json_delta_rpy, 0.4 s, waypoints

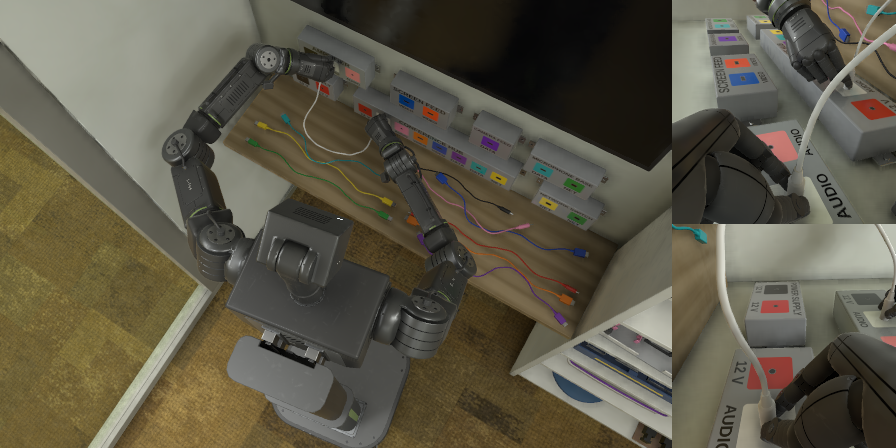R 630 80 997, 78 8 -62, 17 93 33, 0, tips 12 31 105, 14 48 107, 5 38 52, -9 36 47, -18 35 43. L 658 237 1145, 72 -12 -68, 17 99 0, 0, tips 14 -31 105, 13 -49 106, 5 -37 53, -9 -36 47, -18 -35 43. Base. Camera -148 -218 2504, 29 19 -94, 37 -92 -7

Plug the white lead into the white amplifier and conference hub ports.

{"right": {"position": {"x": 3.5, "y": -1.7, "z": -1.7}, "rotation": {"roll": -0.1, "pitch": 0.1, "yaw": -0.8}, "grip": 0.04, "thumb": {"thumb_x": -0.5, "thumb_y": -3.2, "thumb_z": 0.1}, "index": {"index_x": -0.8, "index_y": 3.2, "index_z": 0.4}, "middle": {"middle_x": 0.0, "middle_y": 0.0, "middle_z": -0.1}, "ring": {"ring_x": -0.2, "ring_y": 0.2, "ring_z": -0.1}, "little": {"little_x": 0.3, "little_y": 0.0, "little_z": 0.0}}, "left": {"position": {"x": 3.1, "y": 0.5, "z": -1.8}, "rotation": {"roll": 0.0, "pitch": 0.0, "yaw": 0.2}, "grip": 0.05, "thumb": {"thumb_x": 0.1, "thumb_y": 3.4, "thumb_z": 0.3}, "index": {"index_x": -1.0, "index_y": -3.5, "index_z": 0.1}, "middle": {"middle_x": -0.1, "middle_y": -0.1, "middle_z": 0.9}, "ring": {"ring_x": -0.1, "ring_y": 0.4, "ring_z": 0.2}, "little": {"little_x": 0.4, "little_y": -0.1, "little_z": -0.1}}}
